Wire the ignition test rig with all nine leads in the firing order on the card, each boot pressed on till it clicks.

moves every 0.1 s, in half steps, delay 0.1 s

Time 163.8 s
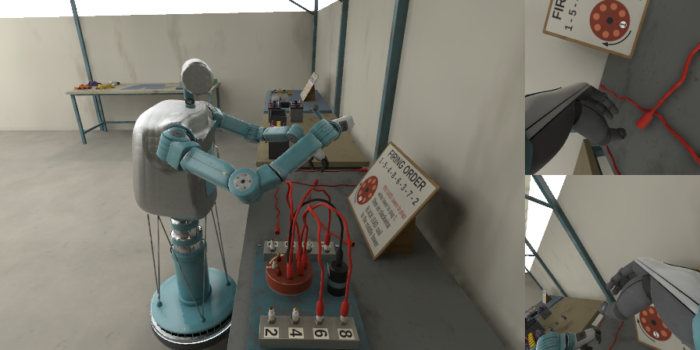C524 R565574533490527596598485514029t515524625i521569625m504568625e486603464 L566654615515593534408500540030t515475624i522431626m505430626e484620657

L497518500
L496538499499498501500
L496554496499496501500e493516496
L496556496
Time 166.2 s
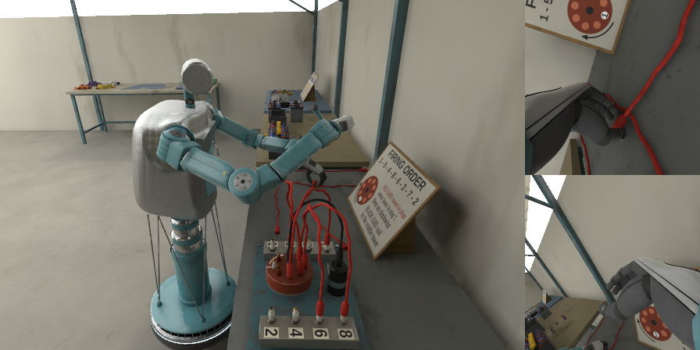C524 R565574533490527596598485514031t515524625i521570625m504570625e486603464 L564670611514593533408500538025t515474624i521433626m505435625e482627654

R504498501482502499500 Lt500497500i500506500m500504500
R506496506472502498500 Lt500497500i500506499m500504500
R507496507467502499500 Lt500496500i500507499m500505500
R507494507465504500500 Lt500496500i500506500m500505500
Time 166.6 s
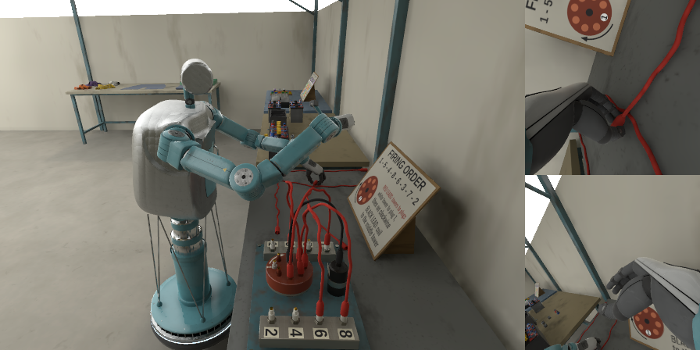C524 R566574533492541591598487515032t515524625i521570625m504570625e488596464 L564670610514593533408500538016t515471624i521439625m505439625e482627654

R507494507463504498500 Lt500498500i500501500m499500500
R507498507462504497500 Lt501490497i500505497m500502498
R507506507462502497500 L500502503t502482494i499510495m500504497
R507520507463502498500 L500488503t502480493i499513495m500506497
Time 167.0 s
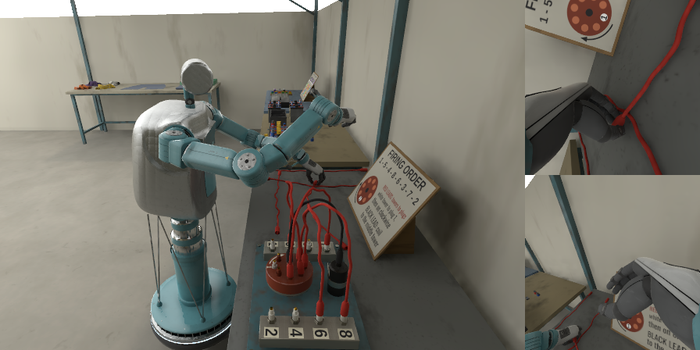C524 R567575534494564577598490516032t515524625i521570625m504570625e491586468 L564671610514593533408500538014t515469624i521440625m504441625e482627654

R507534507463502498500 L500468503t501483494i499511496
R507546507463502498500 L497448509500498500500t501488496i500509497m500505498
R506552508462502497500 L491438516500496500500i500510497
R506558508462502497500 L480440536500494500500
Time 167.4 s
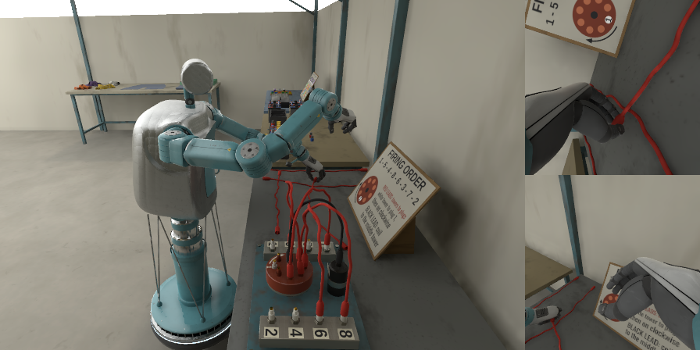C524 R569583534496582557598493517032t515524625i521570625m504570625e493582471 L563663612513593533407500537013t515468624i521440625m504441625e482624656

R506564508463502498500 L469446556500490500500m501504499
R503570508463500498500e505498513 L461462573500488500500t500486496
R503572508463500495500 L456478582500488500500t501483495i499511496m500505498
R503576508463500495500 L453490585500488500500t501482494i499512495m500506497e448478569
